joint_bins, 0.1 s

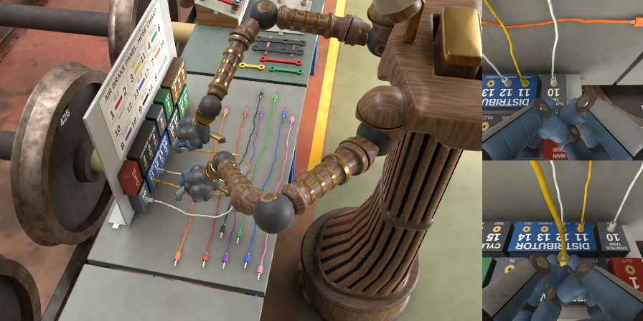R joints 5 100 -112 87 72 -66 44, 783 136 234, 46 0 -89, 63 71 32, 0, tips 0 28 134, -29 2 101, 4 16 174, -15 -4 174. L joints 60 98 -117 120 44 -51 37, 726 317 180, 58 0 -82, -58 71 -40, 0, tips 0 -28 135, -29 -2 101, 0 -27 179, -27 0 179. Torso joints 435. Base. Camera 221 1337 1705, 17 -62 -77, -98 -22 -4

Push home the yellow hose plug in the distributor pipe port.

124 124 128 115 130 131 120 0 128 128 128 128 128 128 128 128 128 128 128 128 133 132 128 128 132 134 123 0 128 128 128 128 128 128 128 128 128 128 128 128 128 128 128 128
